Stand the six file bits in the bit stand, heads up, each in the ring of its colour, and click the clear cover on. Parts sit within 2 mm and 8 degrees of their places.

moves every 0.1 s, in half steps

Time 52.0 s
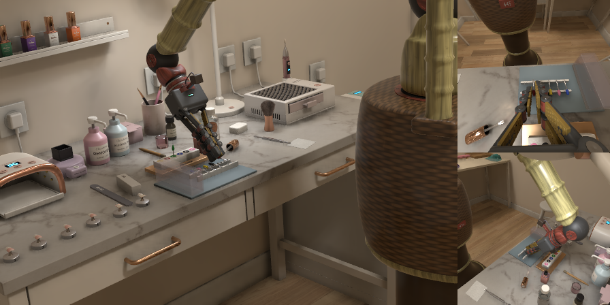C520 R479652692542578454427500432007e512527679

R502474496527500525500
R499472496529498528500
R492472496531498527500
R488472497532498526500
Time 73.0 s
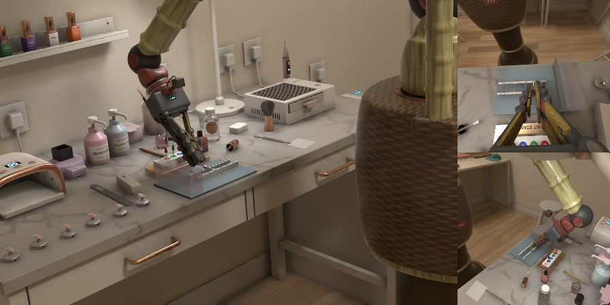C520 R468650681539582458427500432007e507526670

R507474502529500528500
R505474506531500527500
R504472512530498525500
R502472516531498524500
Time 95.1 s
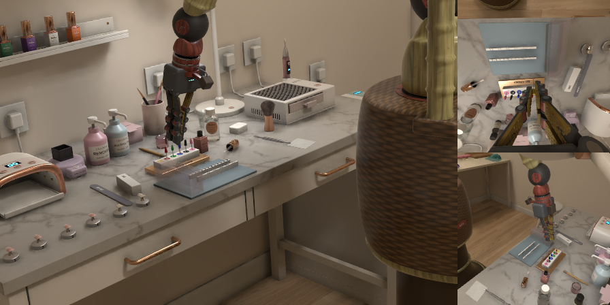C520 R456637686475596513429491430006e528485650

R470502510520494535500
R473506508520494535500e491520502
R479508506523496533500e485528497
R482510503528500529500e477534490
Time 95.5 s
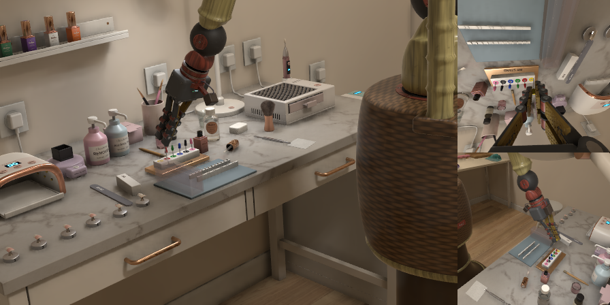C520 R449638688452585524435484426006e528488649

R491514505533506520500e467540480
R492512506537510515500e456542473
R494514505536516507500e449546466
R497518502530518502500e448548462
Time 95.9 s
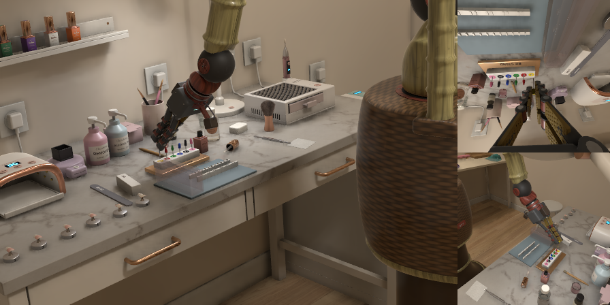C520 R447641689446571545432494427006e521495644

R497510502520514500500
hold
hold
hold
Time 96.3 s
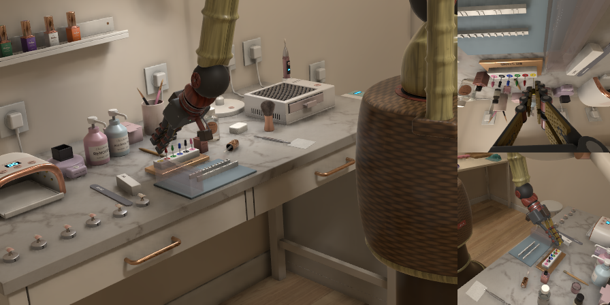C520 R446643689449567554427500431006e517498640

hold
hold
hold
R502498499
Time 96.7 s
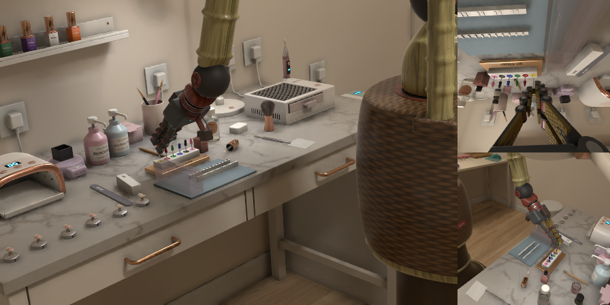C520 R446643689449567554427500431006e517498640

hold
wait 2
R504498502
R507500502
R506502501
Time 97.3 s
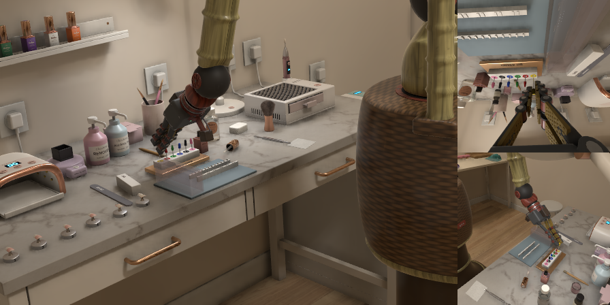C520 R447643689449567554427500432006e516499640

R503502500
R501504502
R503508500
R503512500
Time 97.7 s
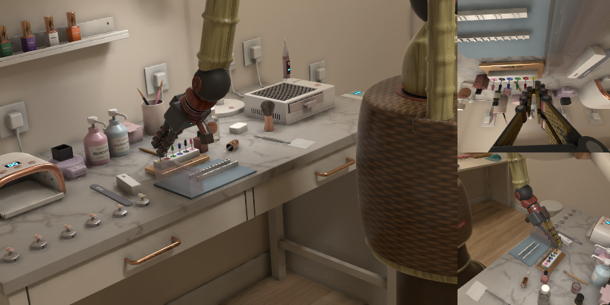C520 R447645689449567554427500432006e516500641

R503512500
R503510500
R503510500
hold
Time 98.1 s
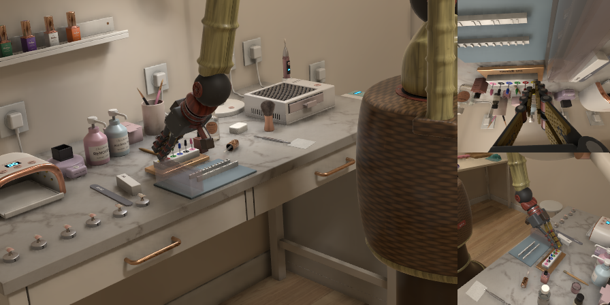C520 R447648689449567554427500431006e515503641

R503500500
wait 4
R504496502
hold
hold
